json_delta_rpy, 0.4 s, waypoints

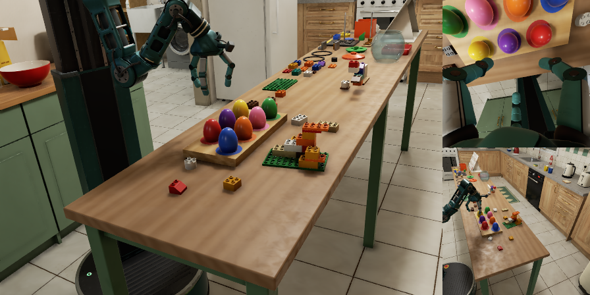R 336 196 165, 1 0 -100, -36 -93 0, 90, tips 0 -53 152, 46 26 152, -46 27 152. Base. Camera 1286 -474 487, -74 53 -41, 61 79 -8

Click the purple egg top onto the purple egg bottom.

{"arm": {"position": {"x": -3.3, "y": -2.5, "z": 7.9}, "rotation": {"roll": 0.1, "pitch": 0.0, "yaw": -0.5}, "thumb": {"thumb_x": 0.0, "thumb_y": -0.2, "thumb_z": 0.0}, "index": {"index_x": 0.5, "index_y": -0.1, "index_z": 0.0}, "middle": {"middle_x": -0.5, "middle_y": -0.1, "middle_z": 0.0}}}
